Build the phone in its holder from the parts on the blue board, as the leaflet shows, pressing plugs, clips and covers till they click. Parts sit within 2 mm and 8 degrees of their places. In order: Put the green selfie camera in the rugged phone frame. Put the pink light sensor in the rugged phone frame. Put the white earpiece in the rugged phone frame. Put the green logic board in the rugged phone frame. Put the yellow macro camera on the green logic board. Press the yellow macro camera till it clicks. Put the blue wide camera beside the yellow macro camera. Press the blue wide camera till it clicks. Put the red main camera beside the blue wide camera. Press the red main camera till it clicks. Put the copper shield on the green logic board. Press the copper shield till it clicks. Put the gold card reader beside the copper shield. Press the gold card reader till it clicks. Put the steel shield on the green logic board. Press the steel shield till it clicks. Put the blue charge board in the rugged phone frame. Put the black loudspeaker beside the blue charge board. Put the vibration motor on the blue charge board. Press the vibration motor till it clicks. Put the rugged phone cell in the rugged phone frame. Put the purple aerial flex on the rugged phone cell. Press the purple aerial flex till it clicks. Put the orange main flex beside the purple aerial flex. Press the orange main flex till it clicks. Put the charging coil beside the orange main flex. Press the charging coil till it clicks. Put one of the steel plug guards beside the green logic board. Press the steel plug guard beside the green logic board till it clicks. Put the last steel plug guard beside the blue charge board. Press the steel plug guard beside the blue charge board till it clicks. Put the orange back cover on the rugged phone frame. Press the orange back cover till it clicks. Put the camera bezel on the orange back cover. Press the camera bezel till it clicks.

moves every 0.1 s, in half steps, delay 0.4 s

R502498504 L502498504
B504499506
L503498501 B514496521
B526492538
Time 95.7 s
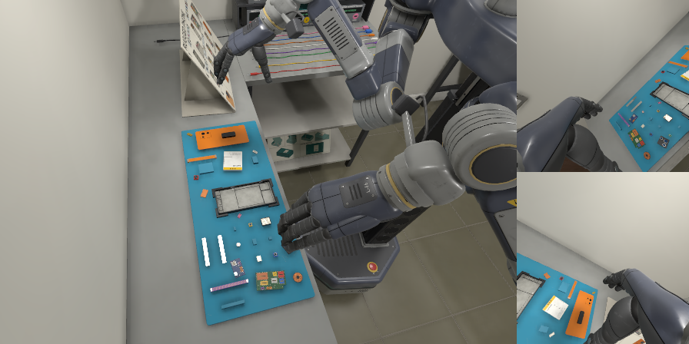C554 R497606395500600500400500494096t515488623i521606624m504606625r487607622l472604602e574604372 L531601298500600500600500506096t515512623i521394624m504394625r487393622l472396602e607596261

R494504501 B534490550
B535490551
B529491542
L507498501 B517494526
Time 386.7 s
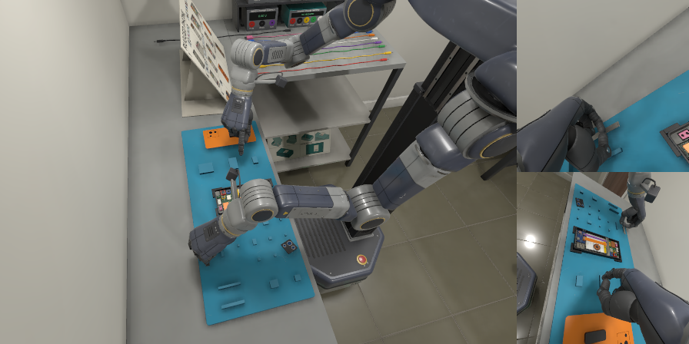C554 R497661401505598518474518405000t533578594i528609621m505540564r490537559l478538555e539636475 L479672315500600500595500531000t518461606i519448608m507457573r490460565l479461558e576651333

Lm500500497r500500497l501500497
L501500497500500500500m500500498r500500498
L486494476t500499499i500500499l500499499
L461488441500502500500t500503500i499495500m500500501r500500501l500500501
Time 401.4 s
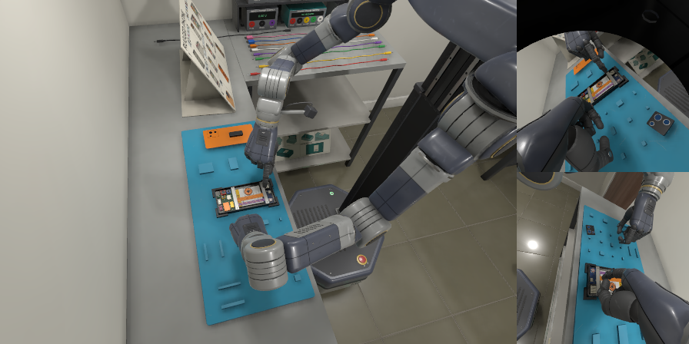C554 R514662372505598518475518405000t533578594i529610621m505540564r490537559l478538555e529637458 L506668315500600500525500403004t518467607i518439608m506457574r490460566l479461559e570647321

R485490583 L480502592
R482488591502504499500 L479502599
R483488593502504499500 L479502603
R482490591500504500500 L479502603
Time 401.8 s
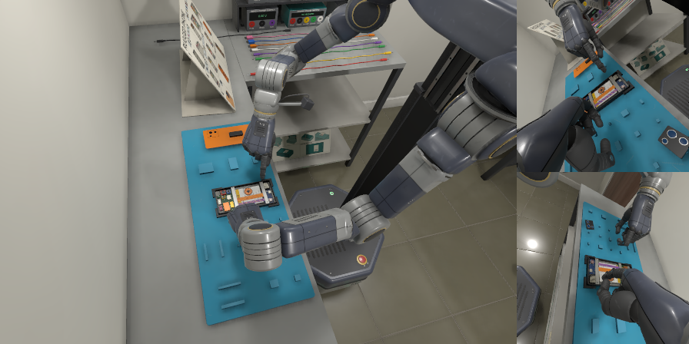C554 R512661382506598517473518405000t533578594i529610621m505540564r490537559l478538555e535638465 L503668327500600500525500403011t518472607i518435608m506457574r490460566l479461559e570648325

R482490591500504500500 L478502602
R484488590502504499500e540490541 L478504602
R485488583503504501500e533486537 L478504602
R485490574503504501500e527490529 L477502600
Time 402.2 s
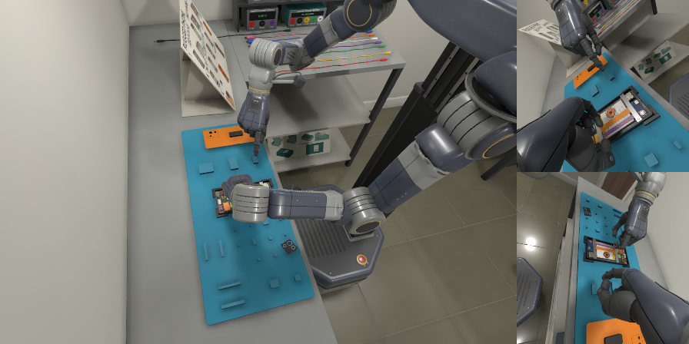C554 R507659402506598517470518406000t533578594i529610621m505540564r490537559l478538555e545639476 L498669349500600500525500403011t518472607i518435608m506457574r490460566l479461559e569648331

R488492559502504499500e520492519 L479500599
R493494541e513494514 L480502601
R498496519e506496508 L480502601
R500498504e497498504 L479502599
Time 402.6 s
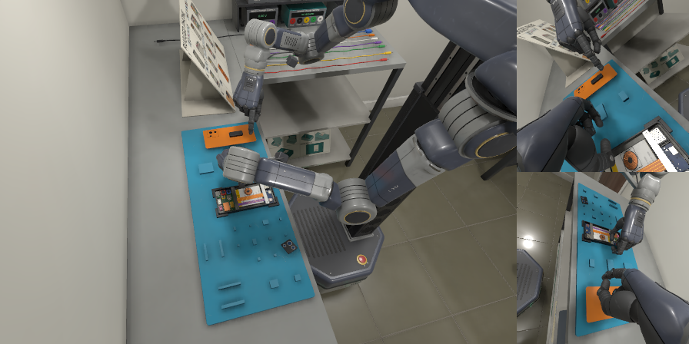C554 R503656421506598517467519407000t533578594i529610621m505540564r490537559l478538555e554637484 L493670372501600500525500403011t518472607i518435608m506457574r490460566l479461559e565647336

L480502592
L483502579
L488500562
L492498544
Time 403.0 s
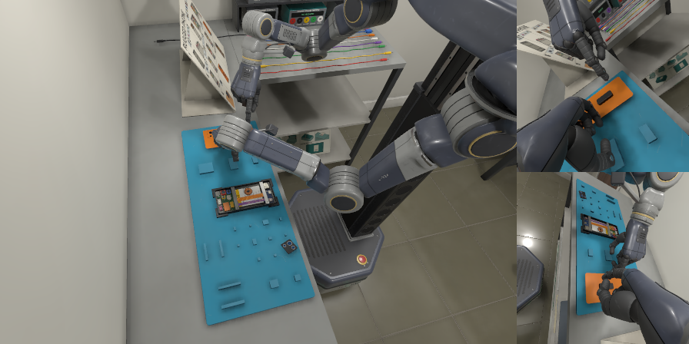C554 R502656426507598517466519408000t533578594i529610621m505540564r490537559l478538555e556636486 L488670391501600500525500403011t518472607i518435608m506457574r490460566l479461559e561644341

L497498521
L500498504
hold
hold
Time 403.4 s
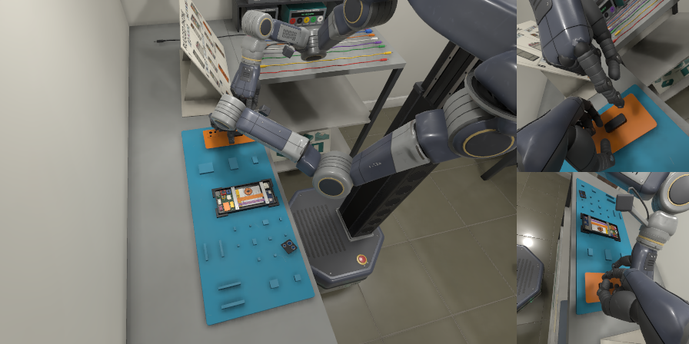C554 R502656427507598518466519408000t533578594i529610621m505540564r490537559l478538555e556636486 L484671409501600500525500403011t518472607i518435608m506457574r490460566l479461559e554638349

hold
hold
R504498498
R503498496
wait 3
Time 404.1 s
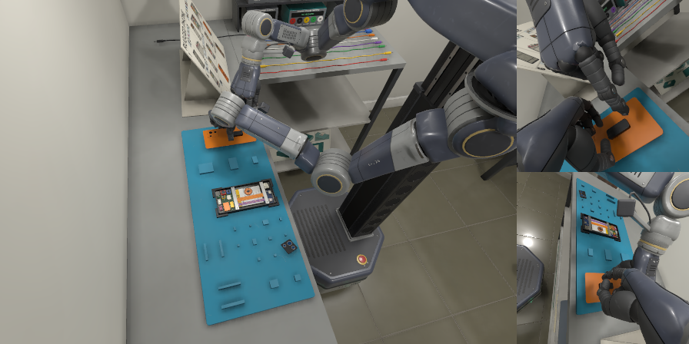C554 R502656426507598518466519408000t533578594i529610621m505540564r490537559l478538555e556636486 L484671409500600500525500403011t518472607i518435608m506457574r490460566l479461559e554638350

L508506503
L513512505
L512512503
L506510499
L502508499
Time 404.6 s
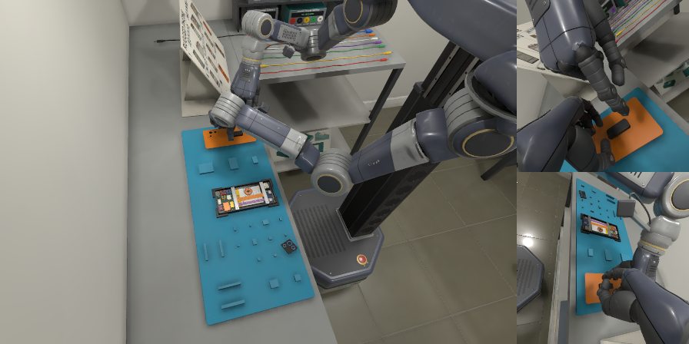C554 R502656426507598518466519408000t533578594i529610621m505540564r490537559l478538555e555636486 L484671410500600500525500403011t518472607i518435608m506457574r490460566l479461559e554638350

L502506499
L502502499
hold
hold
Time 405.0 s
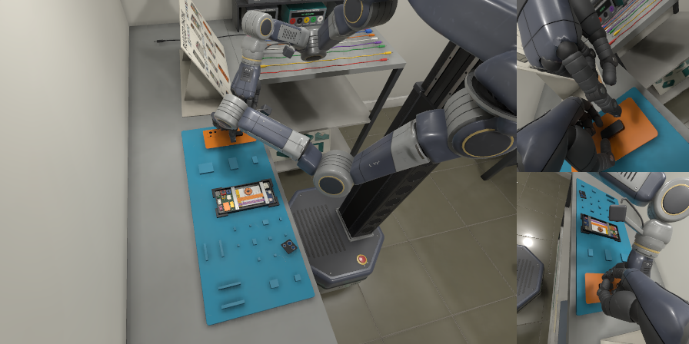C554 R502656426507598518466519408000t533578594i529610621m505540564r490537559l478538555e555636486 L486674410500600500525500403011t518472607i518435608m506457574r490460566l479461559e555639349

Lt500496500i500504500
Lt500495500i500505500
Li500505500
Lt500497500i501505500
Lt500502499i500501499
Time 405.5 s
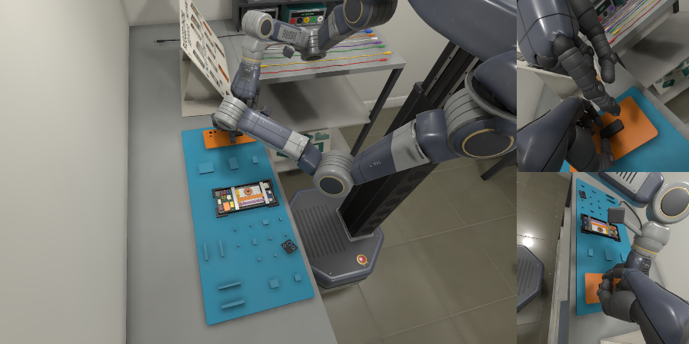C554 R502656426507598518466519408000t533578594i529610621m505540564r490537559l478538555e555636486 L486674410500600500525500403010t518471607i518435608m506457574r490460566l479461559e556639349

Lt500499498i500504498m500500499r500500499l500500499
Lt500498498m500500497r500500497l500500498
Lt500496498i501504498l501500497
Lt500496498i501505498m500500497r500500497
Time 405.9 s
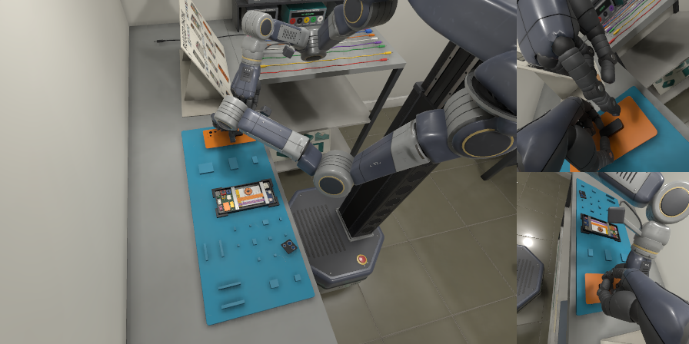C554 R502656426507598518466519408000t533578594i529610621m505540564r490537559l478538555e555636486 L486674410500600500525500403005t518469607i518439609m506457574r490460566l479461559e556639349

Lt500495498i501506497m500500497r500500497l501499498
L502498499i501507497m500500497l500500498
L502494499t500494497m500500497r500500497l500500498
L502488499i502508496m500500497l500500498
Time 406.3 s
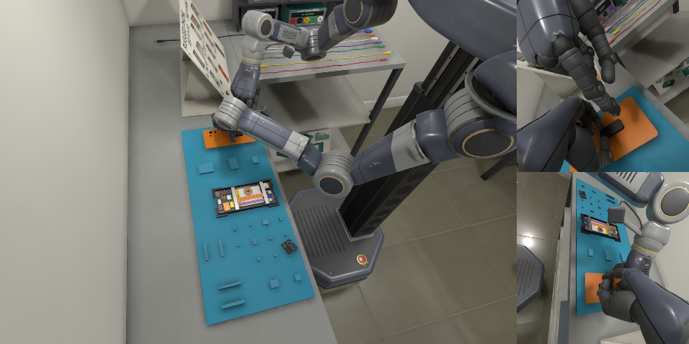C554 R502656426507598518466519408000t533578594i529610621m505540564r490537559l478538555e555636486 L486674410500600500525500403005t518468606i518440608m506457571r490460563l479461557e556639349

L502484499t501492496i502509496m500500497r500499497l500499498
L503484496
L507486481m500499497l500499498
L511488463i501509495r499499498
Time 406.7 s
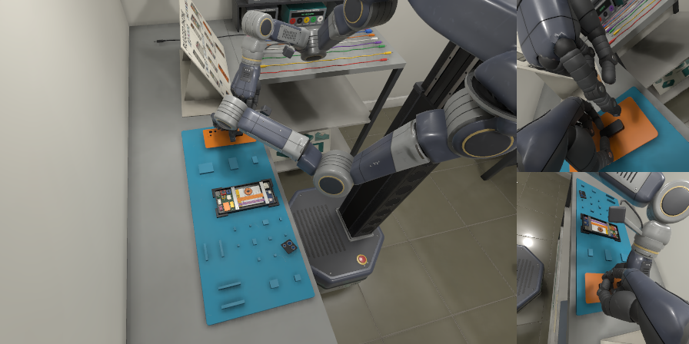C554 R502656426507598518466519408000t533578594i529610621m505540564r490537559l478538555e555636486 L486674410500600500525500403005t518468607i518440608m506457568r491460560l479460555e555639349

L517490443
L520492426
L524494413
L525494406m500499499r500498499l500499499
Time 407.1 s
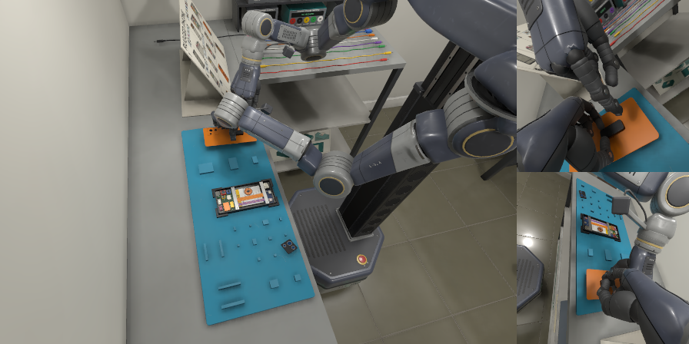C554 R502656426507598518466519408000t533578594i529610621m505540564r490537559l478538555e555636486 L487671406500600500525500403005t518468607i519440608m506456564r490459557l478459552e556640348

L526496403
L527498400
L527502400
L526504403
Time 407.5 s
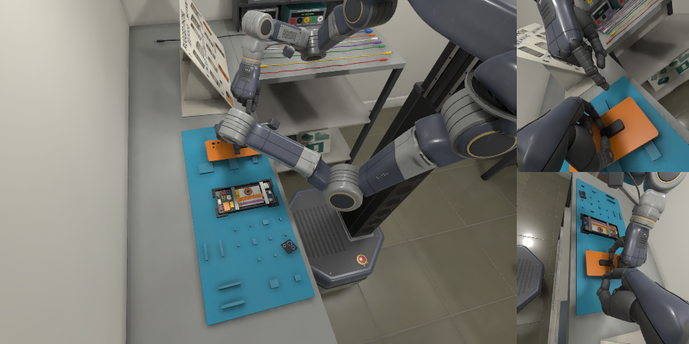C554 R502656426507598518466519408000t533578594i529610621m505540564r490537559l478538555e555636486 L491669391500600501525501403006t518468607i518440608m506456563r490458556l478459552e561644342

L524504411
L522506421
L517506439
L512506456
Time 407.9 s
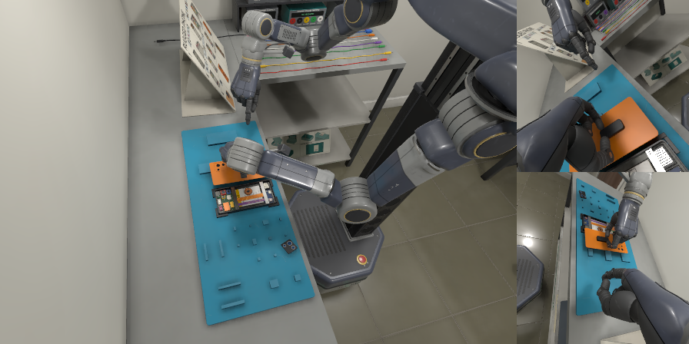C554 R502656426507598518466519408000t533578594i529610621m505540564r490537559l478538555e555636486 L497670367500600501525501403006t518468607i518440608m506455562r490457556l478458551e570649335

L508504476
hold
L502498499498500501500
hold
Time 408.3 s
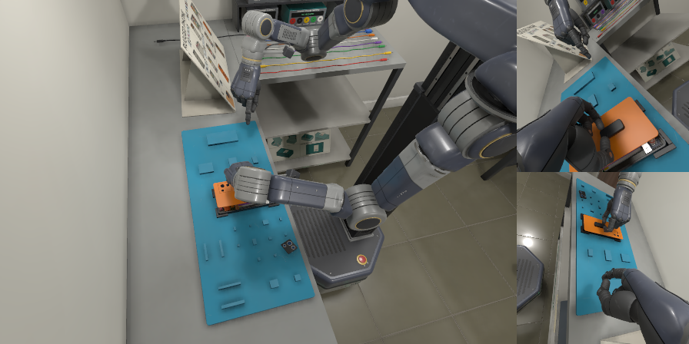C554 R502656426507598518466519408000t533578594i529610621m505540564r490537559l478538555e555636486 L500671353500600500525501403006t518468607i518440608m506455562r490457556l478458551e573650332

L501500502
L501502502498500496500
L500506500497502495500
L500506500497502495500
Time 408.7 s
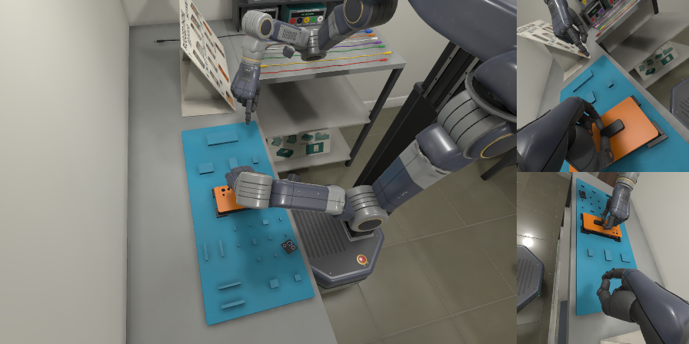C554 R502656426507598518466519408000t533578594i529610621m505540564r490537559l478538555e555636486 L501671352500600500525500403006t518468607i518440608m506455562r490457556l478458551e573650332

L502504499497500495500
hold
L503500501
hold
